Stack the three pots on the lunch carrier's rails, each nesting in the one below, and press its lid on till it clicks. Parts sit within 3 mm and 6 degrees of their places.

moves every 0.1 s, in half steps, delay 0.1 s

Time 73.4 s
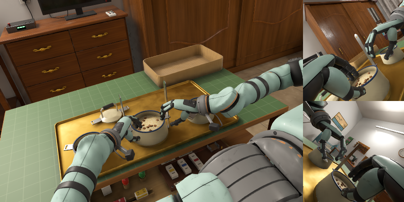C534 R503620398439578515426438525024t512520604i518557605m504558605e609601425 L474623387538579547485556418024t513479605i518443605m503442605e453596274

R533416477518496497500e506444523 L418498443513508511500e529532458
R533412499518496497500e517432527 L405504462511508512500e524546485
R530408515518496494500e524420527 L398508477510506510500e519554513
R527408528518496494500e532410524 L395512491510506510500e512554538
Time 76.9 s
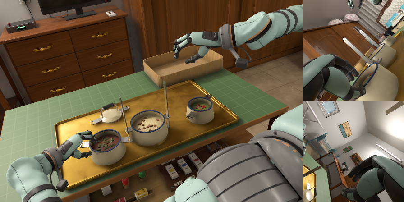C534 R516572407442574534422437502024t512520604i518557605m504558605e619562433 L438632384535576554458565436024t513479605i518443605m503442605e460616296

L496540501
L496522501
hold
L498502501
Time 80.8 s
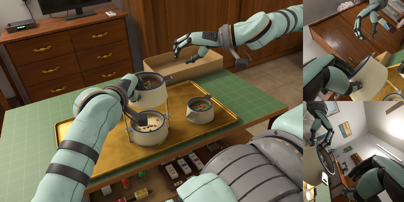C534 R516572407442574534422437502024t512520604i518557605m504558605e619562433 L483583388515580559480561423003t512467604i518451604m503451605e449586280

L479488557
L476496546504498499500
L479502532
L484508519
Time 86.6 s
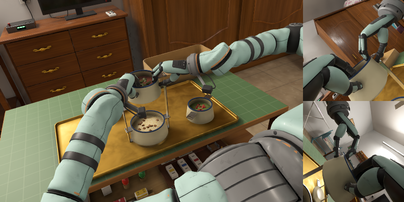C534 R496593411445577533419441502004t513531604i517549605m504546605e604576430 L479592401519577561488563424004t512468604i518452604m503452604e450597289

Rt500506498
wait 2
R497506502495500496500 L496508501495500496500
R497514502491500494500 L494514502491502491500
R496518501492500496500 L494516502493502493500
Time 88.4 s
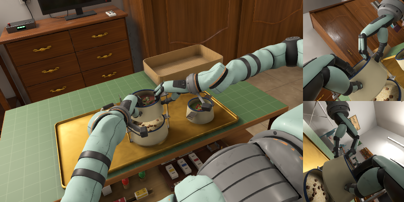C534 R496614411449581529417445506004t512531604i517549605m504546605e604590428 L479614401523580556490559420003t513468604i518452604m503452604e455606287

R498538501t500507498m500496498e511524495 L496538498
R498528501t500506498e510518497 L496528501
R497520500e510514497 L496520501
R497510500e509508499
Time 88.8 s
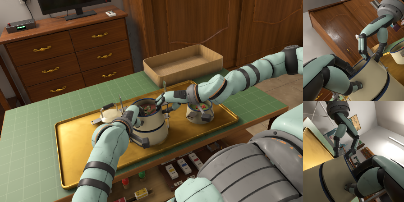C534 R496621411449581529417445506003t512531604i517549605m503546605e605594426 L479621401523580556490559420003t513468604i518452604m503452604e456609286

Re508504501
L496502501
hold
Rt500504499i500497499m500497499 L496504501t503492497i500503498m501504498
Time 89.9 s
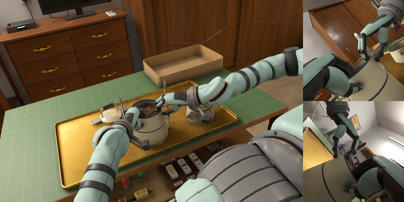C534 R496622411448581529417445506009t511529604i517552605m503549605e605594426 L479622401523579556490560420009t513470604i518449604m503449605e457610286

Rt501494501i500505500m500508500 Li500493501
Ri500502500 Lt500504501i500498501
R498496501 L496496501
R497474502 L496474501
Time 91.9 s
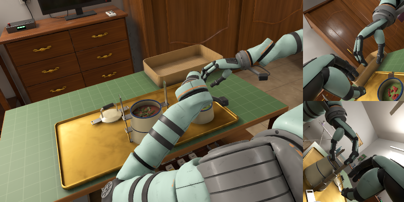C534 R541609429438578500422438490025t512521605i517558605m503558605e653566427 L528608416507583555497556417024t513479605i518443605m504442606e474622330

R517576544491484501500 L520580535498494504500
R504568527491486501500 L509572523498494504500e530524504
R494556512494490502500 L501558512500496503500
R492532503 L496534505500498503500
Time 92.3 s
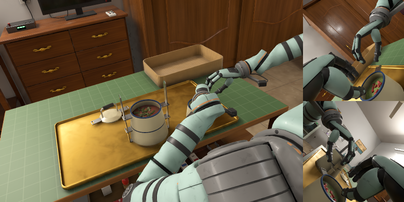C534 R545624437437577488425436485025t512521605i517558605m503558605e647572429 L532624422501584555499555416024t513479605i518443605m504442606e480627330

hold
hold
hold
hold
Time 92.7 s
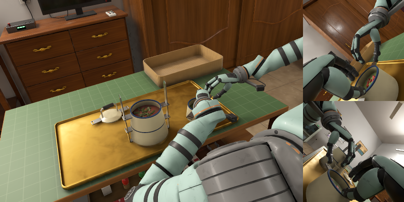C534 R544627437437576487425435485025t512521605i517558605m503558605e647572429 L532626422500584554499554416024t513479605i518443605m504442606e480628329

hold
hold
L497502502
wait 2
R497526502 L498526501
R497550502 L498550501
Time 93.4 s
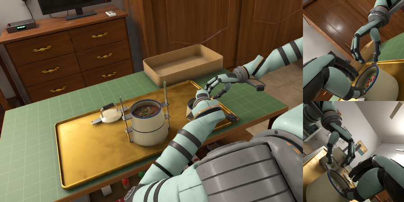C534 R544629437437576487425436485025t512521605i517558605m503558605e646574430 L532629423500584554499554416024t513479605i518443605m504442606e481628328

R498550501 L496550501
R497538500 L496538501
R497520500 L497522500
hold
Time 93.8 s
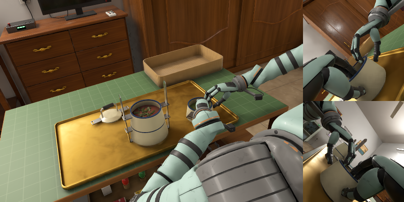C534 R544637437437576487425435485025t512521605i517558605m503558605e645580429 L532637423500584554499554416024t513479605i518443605m504442606e481631325

hold
Rt501504500i500498500m500497500 L498500501t500496500i500503500m500503500
Rt501506500i500496500m500495500 Lt500494500i500505500m500506500
Ri500496500m500495500 Lt500494500i500505500
Ri500496500m500495500 Lt500494500i500505500m500506500
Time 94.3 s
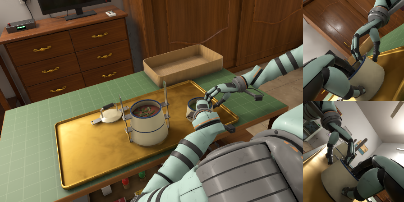C534 R544637437437576487425435485019t513524605i517556605m503555605e645580429 L532637423500584554499554416017t513475605i518446605m504446606e482631325

Rt500500499i500496500m500494500 Lt500494500i500505500m500506500
Ri500496500m500495500 Lt500499500i500505500m500506500
Rt500499500i500495500m500494500 Lt500500499i500506500m500506499
Ri500495500m500494500 Li500501499m500506499
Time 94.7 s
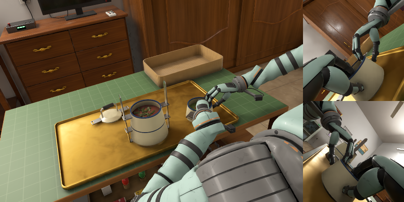C534 R544637437437576487425435485013t513525604i517551605m503548606e645580429 L532637423500584554499554416008t513472605i518451606m504453606e482631325

R498502501i501500500m500494500 Lt500493498i500503499m500501499
Rt500503499i500498499m500499499 Lt501488497i499504498
Rt501508498i500495498m501499498 Lt501485496i499507498m500501498
Rt501511496i499492497m501498497 Lm500504498
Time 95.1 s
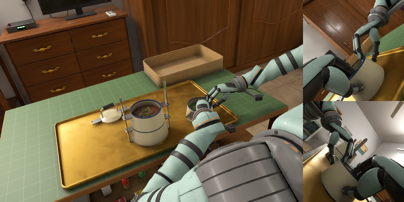C534 R544637437437576487425436485010t513525604i518550605m503545606e645580429 L532637423500584554499554416004t513469604i518452605m504453606e482631325

R498498501t501508498i500494498 L497498500t501490497
R503484498t500508498i500494498m500497499 L503484498i500507497
R508468494 L509468496e508496519
R511450492 L511450492502500499500e510494525
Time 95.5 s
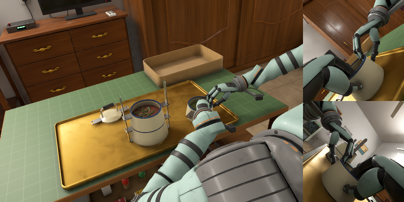C534 R545635436437577487425436485005t513528604i518547604m504545605e647577429 L533635422500584554499554416002t512468604i517454605m504454605e482630327

R512436489t501507498i499495498m500496498 L512436489e515496528
R511424487i499495499 L511422487e518494536
R508410484t501508498 L507410485e518486543
R503402480497506500500 L498402484499508498500e505474545
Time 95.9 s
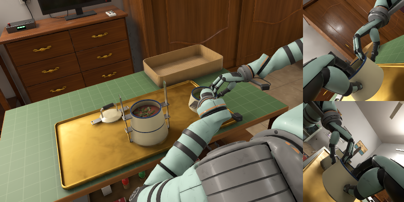C534 R548620434437577488425436485004t513529604i518547604m503544605e653566427 L536620420500584554499554416002t512468604i518454604m504454605e484628333

R497400475497514500500 L487400482499516498500e487462544
R486400473497518500500 L476400483499518498500e473450541
R476400473497518500500 L466402483498518497500
R463406472497518500500 L451408483498518497500
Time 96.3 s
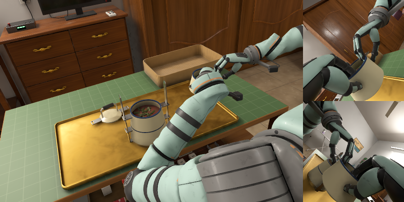C534 R547598428437577493423436494004t513529604i517547605m503544605e658555423 L533598416507585553490553416002t512468604i518454604m504454605e477618340

R450416471497518500500 L438416482498520497500
R433428471497518500500 L424430483498520497500t503491497m500505497
R419442472497518500500e446502524 L410444483499518498500
R410460473497518500500e426510528 L399462486499518498500e457472457
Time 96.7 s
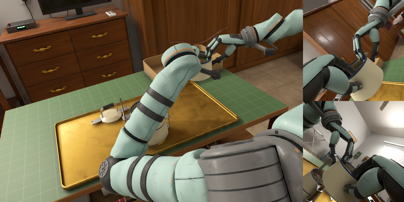C534 R535581422438578501422438506004t512529604i517547605m503544605e648552427 L520581411516586549478552417002t512468604i518454604m504454605e463606334

R403474473497520500500 L395476486498518497500e466486453
R401490474497520500500 L393492487498516497500e475494454
R401500474498518501500 L393502487498516497500e481498459
R407508475498516501500 L400510487498516497500e487500468
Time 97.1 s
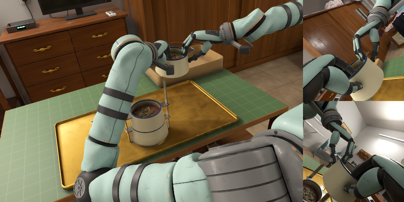C534 R515577416440579508423439519003t513529604i517547605m503544605e625556432 L498576408523586545468551420002t512468604i518454604m504454605e457605323

R416512478500516500500 L411514489499514498500
R431514483500514500500 L428516492499512498500
R445516485498510501500 L441516493499510498500
R459518490498508501500 L458516496498506501500
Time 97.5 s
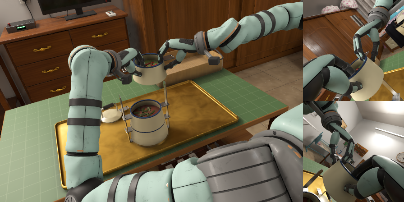C534 R499579412441580513425440527004t512529604i517547605m503544605e606560431 L481579405530586541460551424002t512468604i518454604m504454605e456605318

R472516495500506500500 L472514498498504501500
R486510498 L484508499
hold
hold
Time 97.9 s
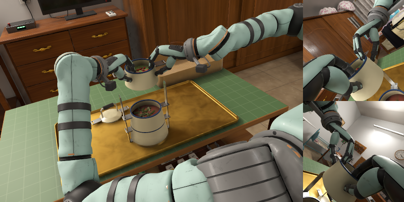C534 R494582410442580515426440530003t512529604i517547605m503544605e602562430 L476582404530586540457550424002t512468604i518454604m504454605e455605317

hold
R495514503497498500500t502507498i500495498 L496512501498498497500
R495526506494496499500 L495526503495496496500
R496536508493496497500e516514506 L497536502494494495500
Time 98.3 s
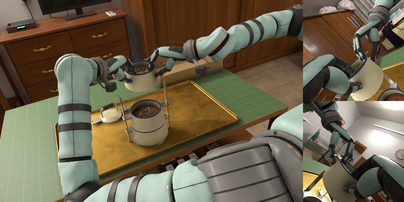C534 R494585411442581512425441530003t513529604i518546605m503544605e602563430 L476584405531587539459549423002t512468604i518454604m504454605e456606316

R497544507493494497500 L498542501494494495500
R498544501496496498500 L499544498496496498500e515526494
R497540500 L497540500t504491497i499504499
R498534501 L496534501
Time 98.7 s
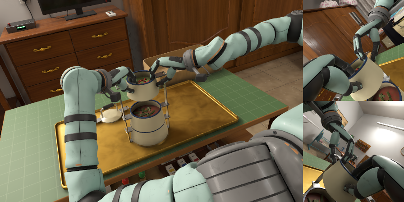C534 R494594411443582509423444530003t513529604i518546604m503544605e603568430 L476594404531588537462547420002t512468604i518454604m504454605e459612314

R498526501 L496526501
R496520501 L497520500
R496516501 L497516500
R498516501 L496516501
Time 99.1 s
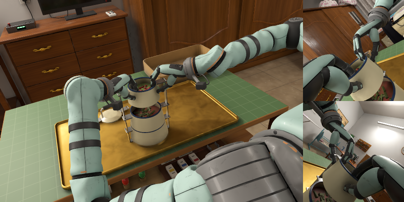C534 R494599411443582509423444530003t513529604i518546604m503544605e603573430 L476598404531588537462547420002t513468604i517454605m504454605e460614313

R498518501 L497518502
R498522501 L497522502
R498526501 L497526500
R497528500 L497530500
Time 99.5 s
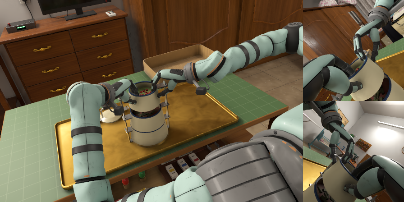C534 R494604411443582509423444530003t513529604i518546604m503544605e603577430 L476603405531588537462547420002t513468604i517454605m504454605e462617312

R497528500e510518500 L496528501
R497522500e508512501 L496522501
R498516501 L497516500
R498508501
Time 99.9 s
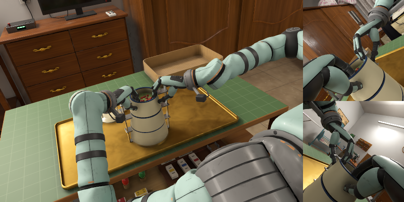C534 R494608411443582509423444530003t513529604i518546604m503544605e603580429 L476608404531588537462547420002t513468604i517454605m504454605e464620311

Lt502491497m500506497
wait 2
Rt501503499i500498499m500498499 L497504502t501496499i500502499m500503498
Rt500499500i500499500m500499500 Lt501500500i500501500m501500500
Ri500501500m500501500 Lt500501500i500499500m500499500
Rt500498500i500501500m500502500 Lt500502500i500498500m500498500
Rt500498500i500502500m500503500 Lt500502500i500498500m500498500
Rt500497500i500502500m500503500 Lt501503500i500497500m500497500
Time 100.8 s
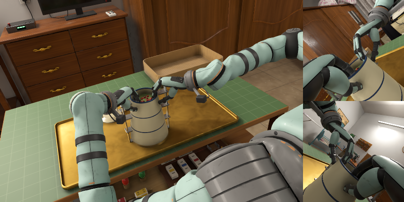C534 R494609411443582509423444530007t513528604i518549605m503546605e603580429 L476608404531588537462547420005t512470604i517452605m503452605e464620311

R496502501t500491501i500508500m500511500 Lt501510500i500492500m500489500
Lt501510500m500488500
Rt500495501 Lt500507500
Rt500499500 Li501497500m500498500
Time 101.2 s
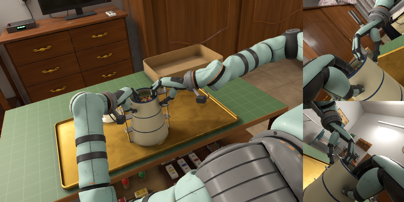C534 R494609411443582509423444530023t513521604i518556605m503556605e603580429 L476609405531587537462547420022t513478604i517445605m503442605e464620311

R497486502t500501500 L497486500
R497460502 L496460501e488478514
R500448493 L499440498497496500500t500505500i500494500m500496500e479468515
R503450476 L507432495496492498500
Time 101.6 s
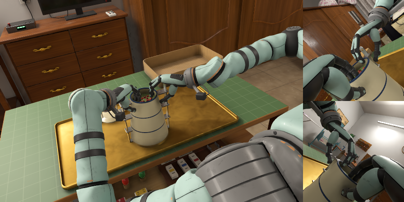C534 R494603411443582509423443530024t513521604i518557605m503558605e603575430 L476603405531588537463547420025t513480604i518443605m503442605e461616312

R509452467 L498428504494484495500
R513446464 L476424522490476493500
R520442466e515454504 L454440542487470492500
R526440474e523448505 L437466559486468490500
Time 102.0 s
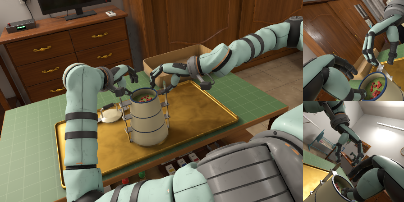C534 R497591404443582509423443530024t513521605i518557605m503558605e603567430 L474587407529589535476543413034t513484604i518437605m503437605e455603317

R536442489e539450507 L430492567487468492500
R543450506e559456510 L428514571487468492500
R549460524 L429528570488468494500
R551476537 L433542567488468494500
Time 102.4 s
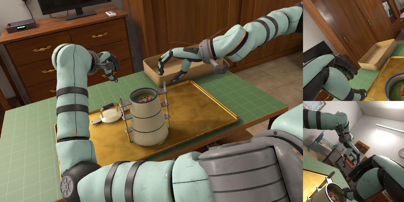C534 R506579402443582509423443530024t513521605i518557605m503558605e613558432 L459586421528590532501533406035t513484604i518437605m503437605e455596328

R551490547 L437552564488468494500
R548504554 L443562562488466494500
R542520556 L448572559488466494500
R537532555 L454580552487468492500
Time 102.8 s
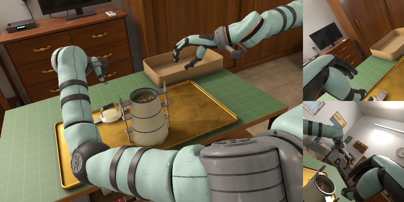C534 R518578413443582509423443530024t513521605i518557605m503558605e629558432 L447597435526592530525523406035t513484604i518437605m503437605e460594338

R532542548 L461584545485468493500
R523550540e553524495 L472588537487470495500
R515550528 L481584525489472495500
R507546517 L489572515492478496500
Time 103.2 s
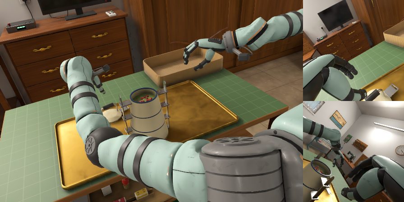C534 R525588423443582508423443530024t513521605i518557605m503558605e638564432 L440614444526593526547512412035t513484604i518437605m503437605e465594346

R500534507 L493550507494486499500
L497526502
L498510501498498501500
R497500500
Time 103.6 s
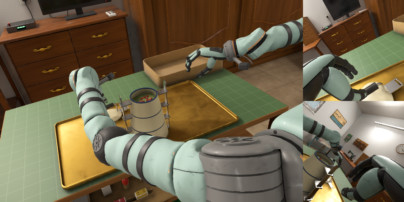C534 R526593424443582508423443530024t513521605i518557605m503558605e639567432 L439622445524594525554509417035t513484604i518437605m503437605e467596347

hold
hold
R497500502
L497504502
hold
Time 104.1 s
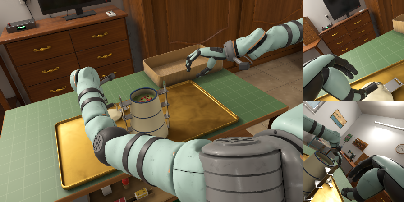C534 R526593424443582509423444530024t513521605i518557605m503558605e639567432 L439623445524594525555508417035t513484604i518437605m503437605e467596347

hold
hold
L498518504
L501536504
L503542508
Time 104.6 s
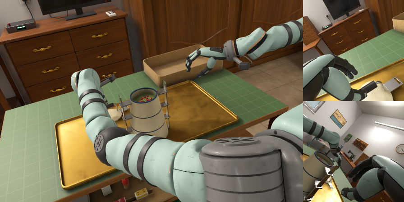C534 R526593424443582509423444530024t513521605i518557605m503558605e639567432 L440627445524594525555508417035t513484604i518437605m503437605e468597347

L501540509
L503532508
L502524506
hold
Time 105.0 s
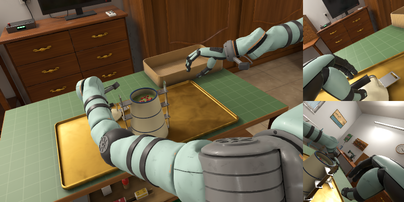C534 R526593424443582509423444530024t513521605i518557605m503558605e639567432 L441633446524594525555508417035t513484604i518437605m503437605e470599348

L497504502
hold
Lt500495500i500504500m500504500
hold
Lm500504500
Lt500496500i500504500m500504500
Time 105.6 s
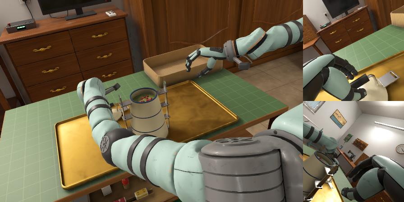C534 R526593424443582509423444530024t513521605i518557605m503558605e639567432 L441634447524594525555508417028t513480604i518440605m503440605e470599348

Lt500497500m500504500
Lt500497500i500503500m500504500
Lt500497500i500503500m500504500
Lt500497500i500503500m500504500
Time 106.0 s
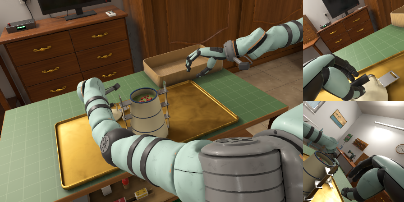C534 R526593424443582509423444530024t513521605i518557605m503558605e639567432 L441634447524594525555508417021t513477604i518444605m503445605e470599348

Lt500497500i500503500m500504500
Lt500501500i500503500m500504500
Li500503500m500504500
Li500503500m500499500
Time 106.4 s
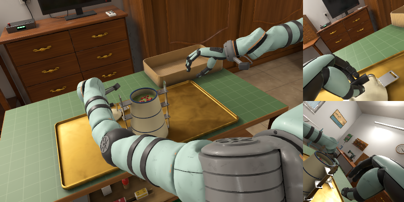C534 R526593424443582509423444530024t513521605i518557605m503558605e639567432 L441634447524594525555508417015t513477604i518448605m503450605e470599348

Li500504500m500499500
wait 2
Lt500496499i500501499m500501499
Lt500491498i500503498m500503499
hold
L495494503i500504499
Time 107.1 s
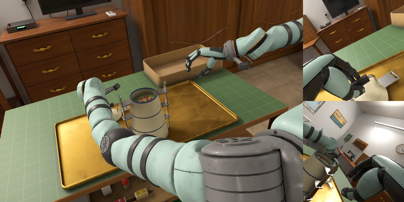C534 R526593424443582509423444530024t513521605i518557605m503558605e639567432 L441634447524594525555508417013t513475604i518450604m503449605e470599348

L492476503t501494499
L492456503
L496440501502504499500i499505499m500503499
L506426498499506498500t501493498
